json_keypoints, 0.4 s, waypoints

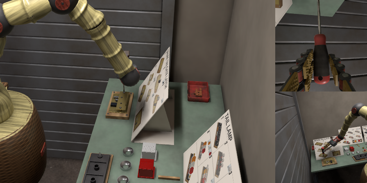R 514 400 210, -18 90 -40, -98 -19 1, 32. Base. Camera 647 -972 1078, -4 80 -59, 100 5 0
{"arm": {"points": [535.3, 292.1, 258.3, 539.6, 405.0, 210.3, 488.4, 395.1, 210.6]}, "base": [0.0, 0.0, 0.000]}

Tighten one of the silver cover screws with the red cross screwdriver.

{"arm": {"points": [535.6, 292.1, 253.3, 524.2, 402.0, 205.4, 504.6, 398.2, 205.5]}, "base": [0.0, -0.1, 0.000]}
